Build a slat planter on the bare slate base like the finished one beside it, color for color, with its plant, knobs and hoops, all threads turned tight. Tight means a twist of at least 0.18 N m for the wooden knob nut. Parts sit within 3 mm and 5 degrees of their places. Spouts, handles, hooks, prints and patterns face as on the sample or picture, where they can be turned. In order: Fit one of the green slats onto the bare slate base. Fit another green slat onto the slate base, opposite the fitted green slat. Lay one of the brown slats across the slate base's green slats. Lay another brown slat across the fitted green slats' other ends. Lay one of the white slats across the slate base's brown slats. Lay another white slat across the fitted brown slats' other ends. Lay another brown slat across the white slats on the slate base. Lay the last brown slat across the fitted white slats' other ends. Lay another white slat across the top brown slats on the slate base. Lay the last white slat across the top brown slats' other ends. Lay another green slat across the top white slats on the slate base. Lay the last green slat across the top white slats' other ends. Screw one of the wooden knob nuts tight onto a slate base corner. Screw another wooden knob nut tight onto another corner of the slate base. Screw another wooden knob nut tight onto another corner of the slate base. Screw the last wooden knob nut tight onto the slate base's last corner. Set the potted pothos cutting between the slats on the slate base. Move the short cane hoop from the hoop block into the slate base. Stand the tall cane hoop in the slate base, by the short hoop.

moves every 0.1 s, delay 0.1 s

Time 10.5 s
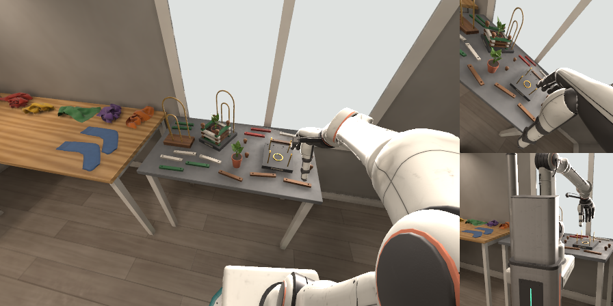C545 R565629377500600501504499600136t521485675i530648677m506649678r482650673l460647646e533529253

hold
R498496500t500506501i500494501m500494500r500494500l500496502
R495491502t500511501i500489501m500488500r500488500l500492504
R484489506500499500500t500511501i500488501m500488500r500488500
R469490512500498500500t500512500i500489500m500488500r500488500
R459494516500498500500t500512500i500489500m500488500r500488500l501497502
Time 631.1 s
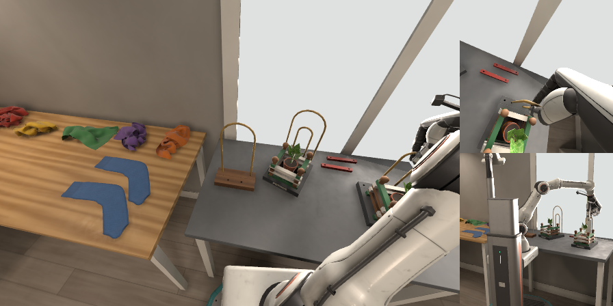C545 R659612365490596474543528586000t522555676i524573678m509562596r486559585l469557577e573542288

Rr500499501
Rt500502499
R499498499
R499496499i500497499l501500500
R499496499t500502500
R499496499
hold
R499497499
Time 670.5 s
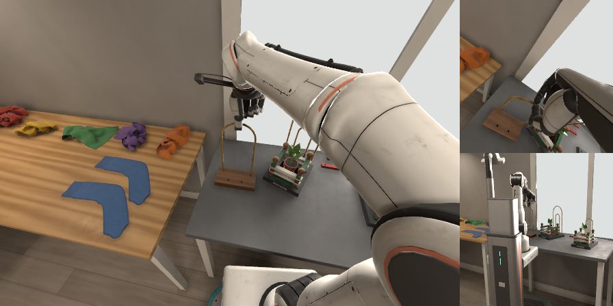C545 R503595388499600496518504598000t524553654i526578657m509561605r486557594l469556584e536529259

Rt501505498i501495498m500500495r500500496
Rt501505498m500500495r500500496l501501496
Rm500500496r500500496
Rm500500496r500501496l501501497
Rt500505498m500500496r500501496l500501497
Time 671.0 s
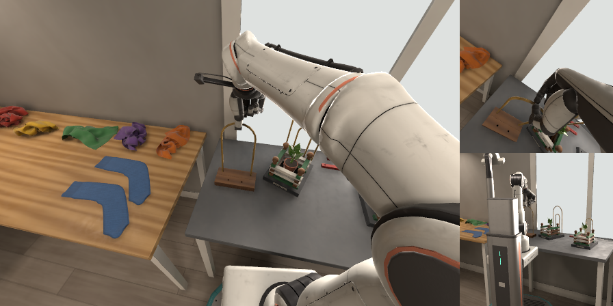C545 R503595388499600497518504598000t525554654i527577656m509562597r486557587l470557578e536529259

R500499500
R500495500i501495498m500500496r499501496l500501497
R501492499
R501489499m500501497r499501497l500501497
R501488500
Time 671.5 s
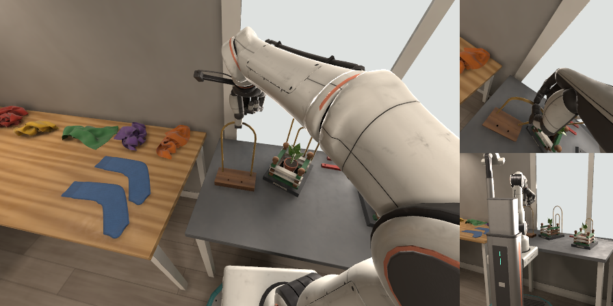C545 R503593388499600496518504598000t524554654i527576656m509562592r486558582l470559574e536529259

R501488500t501505498m500502498r500502498
R501489499
R501488499
R500491499
hold
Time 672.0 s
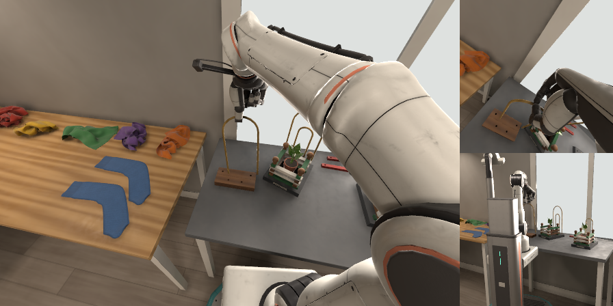C545 R503587388499600497518504598000t525555654i527576656m509564589r486560580l469559572e536529259

hold
hold
hold
hold
R502493499
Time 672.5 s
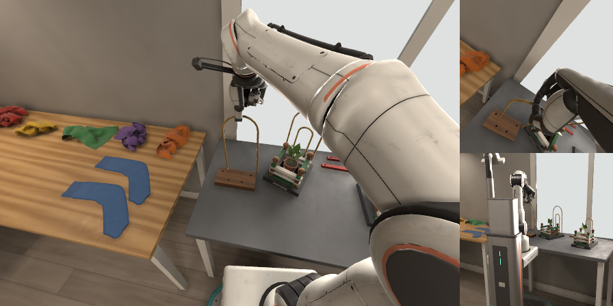C545 R503586388499600496518504598000t525555654i527576656m509564589r486560580l469559572e536529259

R504485497
R512475489
R521469482
R531466477
R536469476
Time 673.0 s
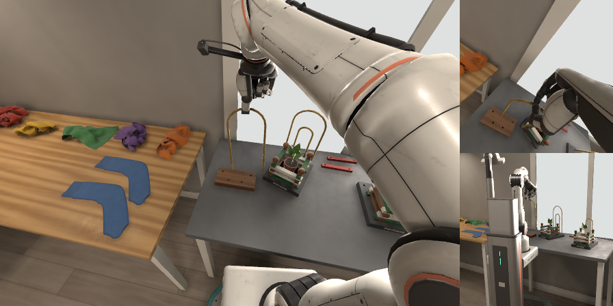C545 R510574383499600497518503598000t525555654i527576656m509564589r486560580l469559572e537529255

R539472476499501500500
R541473477499502500500
R543473478500503500500
R543474479500504499500
R545476480499505499500
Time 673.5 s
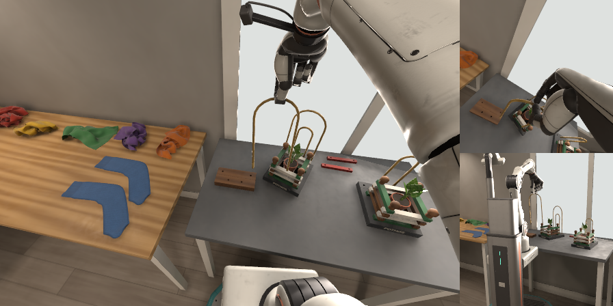C545 R532559370498600498522502598000t525555654i527576656m509564589r486560580l469559572e537530242

R546477482499506500500
R547478484499506500500
R547478484499505499500
R548479485499505499500
R549479486500505500500
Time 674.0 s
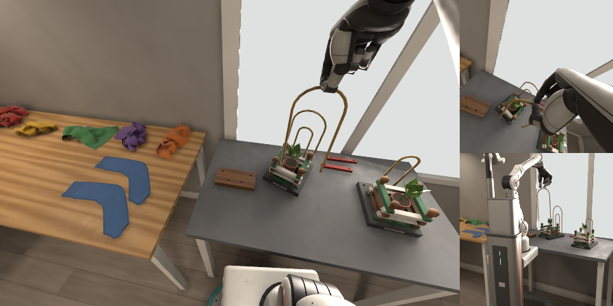C545 R557547361497600498531503595000t525555654i527576656m509564589r486560580l469559572e531531240

R549481488500505500500
R551482489499505500500
R551483490499505500500
R552484491500505499500
R553486493500505499500
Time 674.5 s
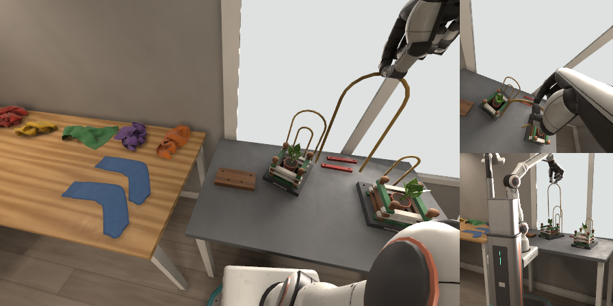C545 R584536354496600499540503592000t525555654i527576656m509564589r486560580l469559572e529529250

R553488494500504500500
R554490496500503500500
R554492498500503500500
R554496500
R554499502500501500500
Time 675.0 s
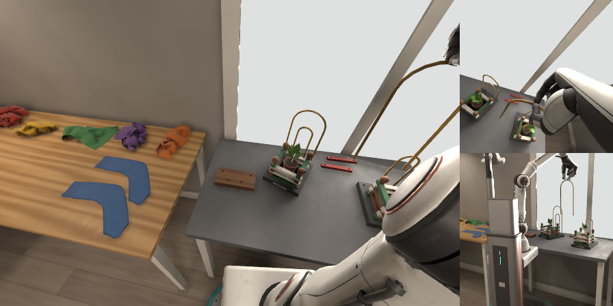C545 R610530352495600500545502589000t525555654i527576656m509564589r486560580l469559572e542529266

R554505506501500500500
R553511509
R550518512501498501500
R544525514501497501500
R538534516501496500500
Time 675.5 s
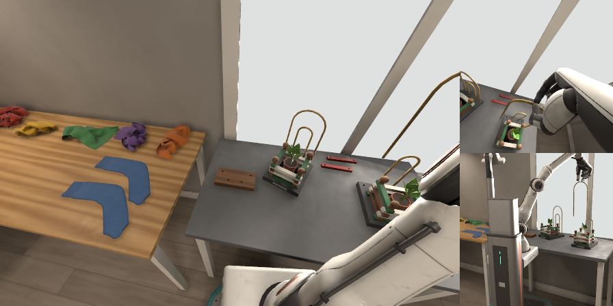C545 R641536356493600501544502590000t525555654i527576656m509564589r486560580l469559572e567537280

R530539517501495500500
R522544517501495500500
R517549516501496500500
R511551513501496500500
R506552511501497500500
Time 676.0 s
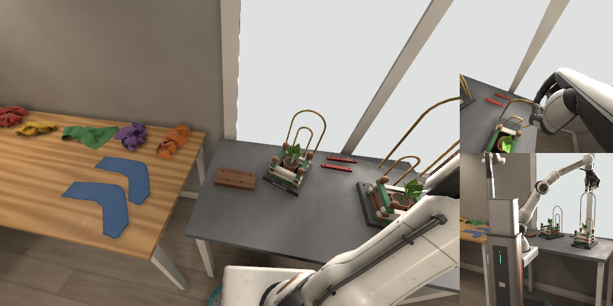C545 R655560365491600501535502593000t525555654i527576656m509564589r486560580l469559572e575542284

R502550508501498499500
R500545505501498499500
R499533502
R498521501501499499500
R498508500
